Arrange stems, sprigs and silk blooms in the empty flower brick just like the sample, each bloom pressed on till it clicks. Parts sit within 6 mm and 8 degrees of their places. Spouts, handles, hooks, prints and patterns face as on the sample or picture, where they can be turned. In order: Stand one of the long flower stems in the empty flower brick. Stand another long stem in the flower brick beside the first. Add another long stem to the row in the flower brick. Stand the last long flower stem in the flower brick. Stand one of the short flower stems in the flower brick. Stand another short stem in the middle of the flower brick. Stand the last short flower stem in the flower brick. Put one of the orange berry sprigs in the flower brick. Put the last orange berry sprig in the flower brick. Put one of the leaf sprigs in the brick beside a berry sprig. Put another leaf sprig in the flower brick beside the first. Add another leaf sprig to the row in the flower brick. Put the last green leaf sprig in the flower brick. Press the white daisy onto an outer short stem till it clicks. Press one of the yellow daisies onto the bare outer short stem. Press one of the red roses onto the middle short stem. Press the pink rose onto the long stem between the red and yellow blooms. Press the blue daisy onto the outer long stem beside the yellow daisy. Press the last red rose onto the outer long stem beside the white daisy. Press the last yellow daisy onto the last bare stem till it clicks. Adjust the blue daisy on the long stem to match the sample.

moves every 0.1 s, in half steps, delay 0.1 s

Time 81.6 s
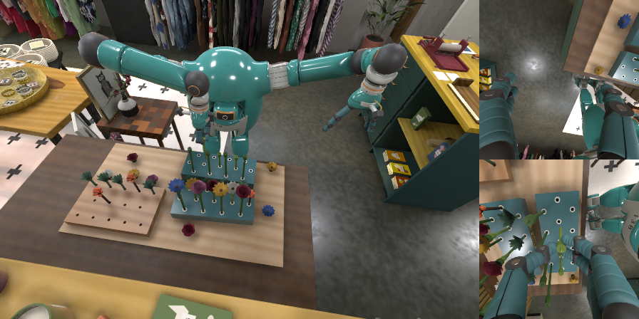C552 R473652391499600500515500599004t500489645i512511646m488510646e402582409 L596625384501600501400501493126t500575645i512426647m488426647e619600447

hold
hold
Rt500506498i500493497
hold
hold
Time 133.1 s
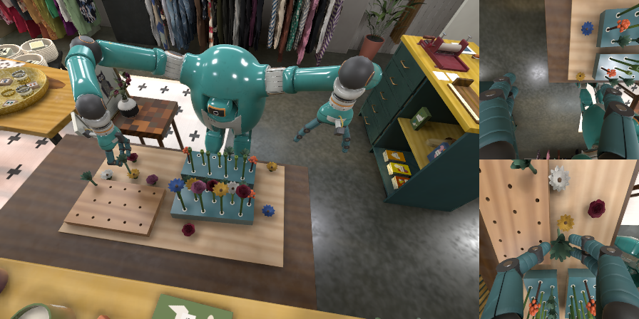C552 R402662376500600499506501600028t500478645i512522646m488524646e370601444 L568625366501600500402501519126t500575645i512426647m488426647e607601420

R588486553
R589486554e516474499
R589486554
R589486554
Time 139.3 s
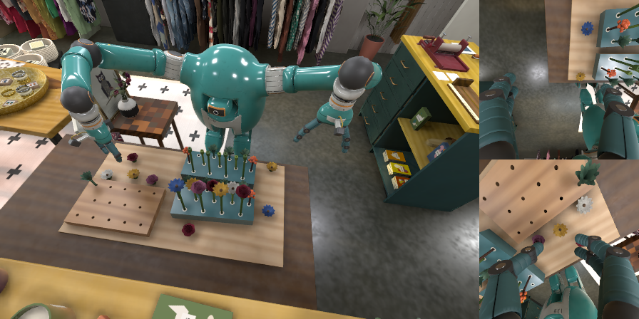C552 R392656373500600501423499564048t500467645i512532646m488532646e369603444 L568625366501600500402501519126t500575645i512426647m488426647e607600421

R403514467
R411522470499498501500
R423526475
R451528485
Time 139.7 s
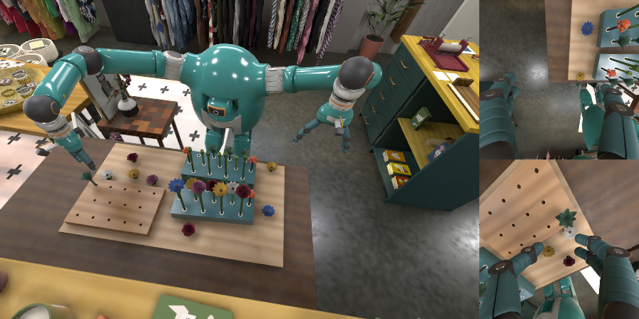C552 R371660366501600500422500562048t500467645i512532646m488532646e369608441 L568625366501600500402501519126t500575645i512426647m488426647e607600421

R478524493
R492514497
hold
R501500499499500499500
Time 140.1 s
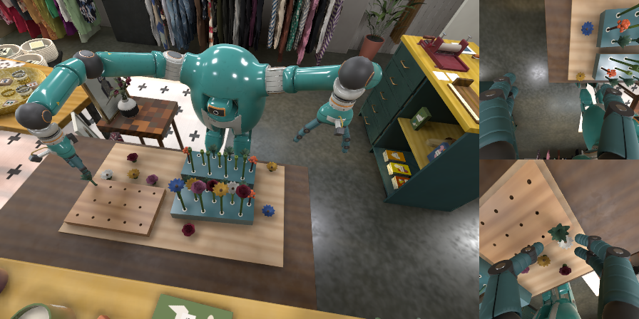C552 R366664365500600500422500562048t500467645i512532646m488532646e369611439 L568625366501600500402501519126t500575645i512426647m488426647e607600421

hold
hold
R500516497
R499534496e500504497
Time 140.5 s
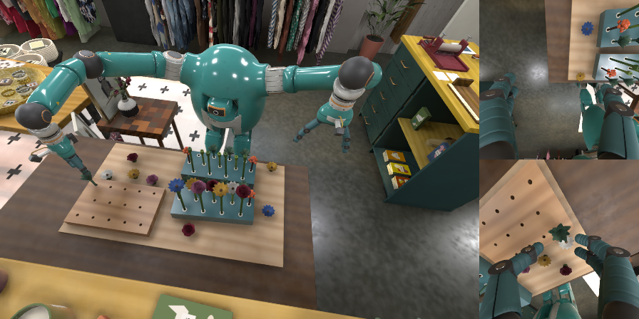C552 R367664364501600499422501562048t500467645i512532646m488532646e369611439 L568625366501600500402501519126t500575645i512426647m488426647e607600421

R499548496501500501500e500510497
R500552497t500504500i500496500m500496500
R499544499t500505500i500495500
R500532500t500505500i500495500m500496500
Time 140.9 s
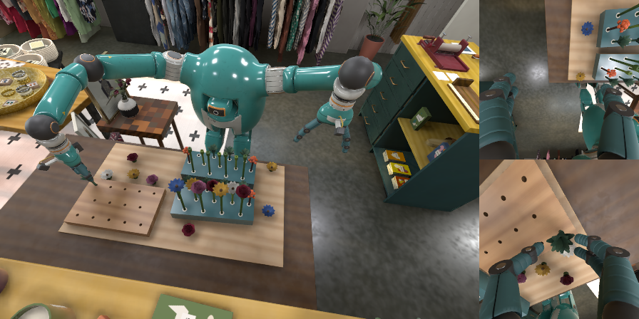C552 R366674364500600500422500562045t500469645i512530647m488530646e368613439 L568625366501600500402501519126t500575645i512426647m488426647e607600421

R501516501t500505500i500495500m500496500
Rt500505500i500495500m500496500
Rt500505500i500495500m500496500
Rt500499500i500499500m500496500
Rt500503499i500498499m500499500
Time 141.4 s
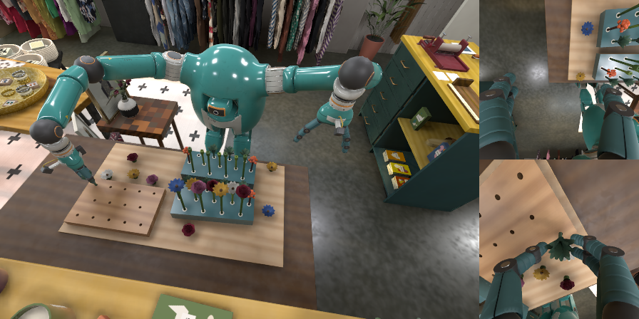C552 R366677364500600500422500562034t500474646i512525647m488526646e368615439 L568625366501600500402501519126t500575645i512426647m488426647e607600421

Rt500507498i500496499m500497499
Rt500510497i500494498m500495498
hold
Rt500508498i500493499m500494499
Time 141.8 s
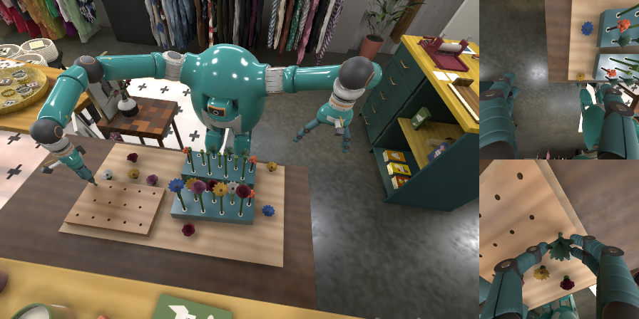C552 R366677364500600500422500562032t500476645i512524646m488525646e368615439 L568625366501600500402501519126t500575645i512426647m488426647e607600421

hold
R500496500m500494499
R500482500t500508498i500493498
R501464499
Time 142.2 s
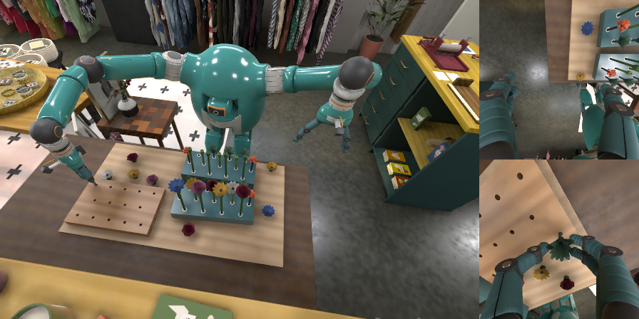C552 R366677364500600500422500562030t500477645i512523647m488524646e368615439 L568625366501600500402501519126t500575645i512426647m488426647e607600421

R508454503
R522454510
R553464523
R580474535
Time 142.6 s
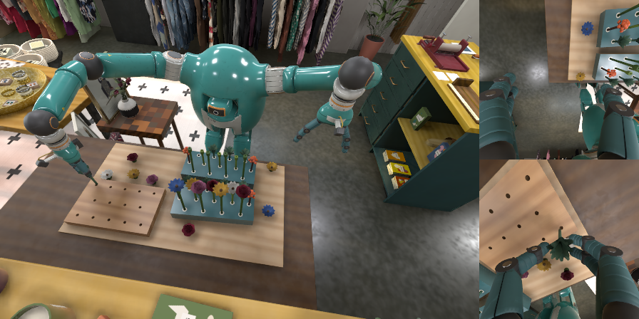C552 R369668365500600500422500562029t500477645i512523646m488524646e368612440 L568625366501600500402501519126t500575645i512426647m488426647e607600421

R594480542i500493498m500494498
R598482543e496478522
R598484543e502476514
R598484543
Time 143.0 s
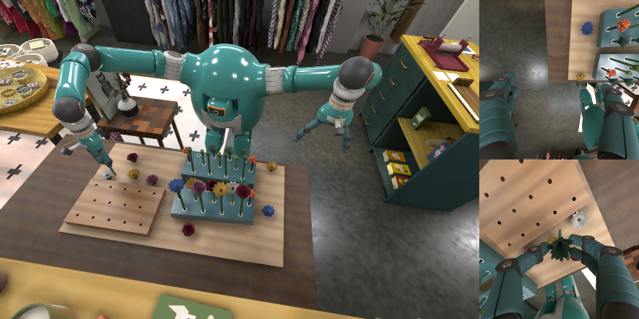C552 R388663373500600499422500562028t500478645i512522646m488523646e366607445 L568625366501600501402501519126t500575645i512426647m488426647e607600421

R597486545
R598484546
R598484546501496499500
R598484546501492499500
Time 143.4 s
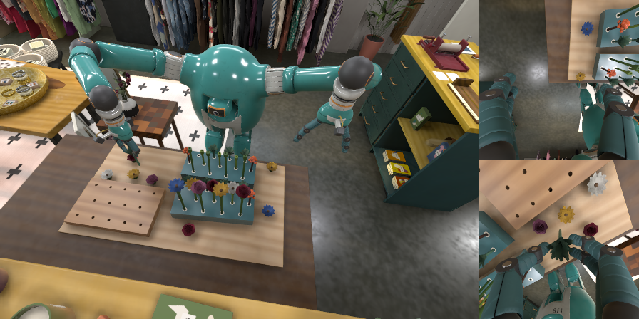C552 R410660383500600499422500562028t500478645i512522646m488523646e368603446 L568625366501600500402501519126t500575645i512426647m488426647e607601420

R597484548501490499500e525474483
R595484549501488499500e529470482
R594482550501488499500
R595484549501488499500
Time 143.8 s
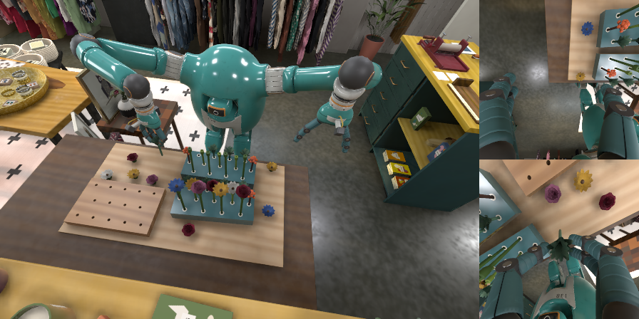C552 R431656394500600499417500556028t500478645i512522646m488523646e374597442 L568625366501600500402501519126t500575645i512426647m488426647e607600421

R597490542500488500500
R599498535500490500500
R595512525e563480457
R583522517500498497500e563484462
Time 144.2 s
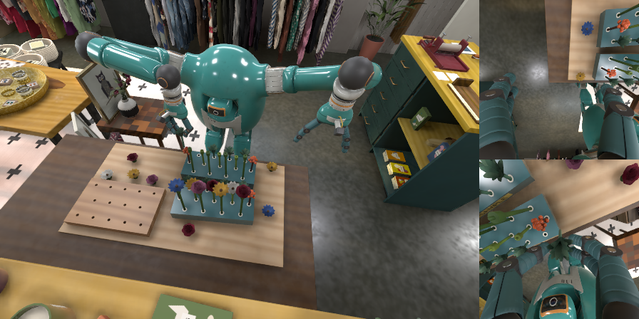C552 R450654403499600499413500549028t500478645i512522646m488523646e384592434 L568625366501600500402501519126t500575645i512426647m488426647e607601421

R555526510e543496472
R525526504e516508482
R507516502
hold
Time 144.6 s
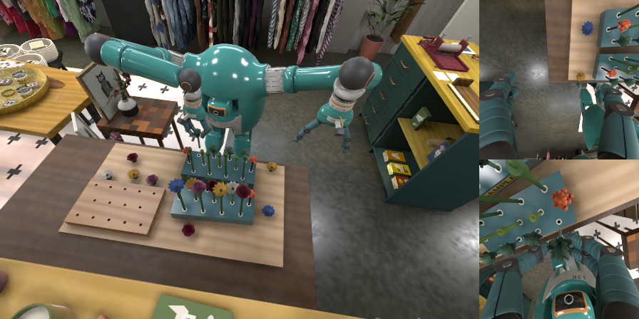C552 R466659406500600500412500548028t500478645i512522646m488523646e394591427 L568625366501600500402501519126t500575645i512426647m488426647e607600421

hold
hold
hold
hold
R495508491499500501500
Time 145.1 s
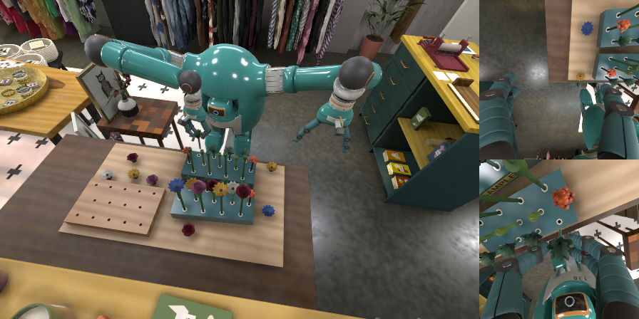C552 R466660406501600500412501548028t500478645i512522646m488523646e394591427 L568625366501600500402501519126t500575645i512426647m488426647e607600421

R492518483494500503500
R492528485
R495530491497500500500
R497526494
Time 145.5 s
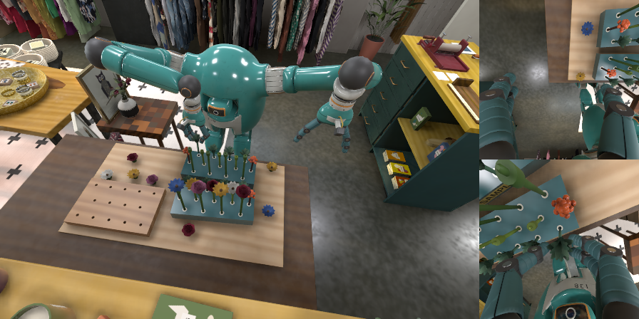C552 R464664404500600497412501548028t500478645i512522646m488523646e394593426 L568625366501600500402501519126t500575645i512426647m488426647e607600421

R499520499
hold
R501502501
hold
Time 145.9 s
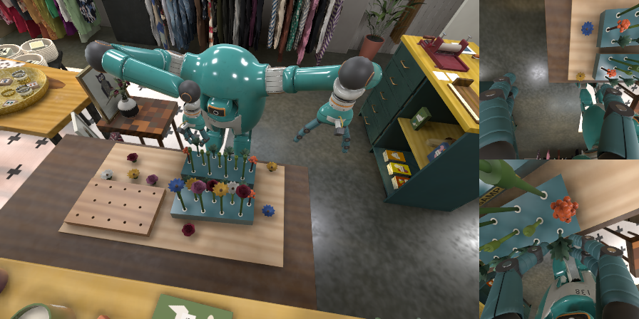C552 R464668403500600496412501548028t500478645i512522646m488523646e393595425 L568625366501600500402501519126t500575645i512426647m488426647e607600421

R500500500
R500502500
R500516500
R499530501501500501500t500506499i500495499m500496500
R499534501t500502500i500498500m500499500
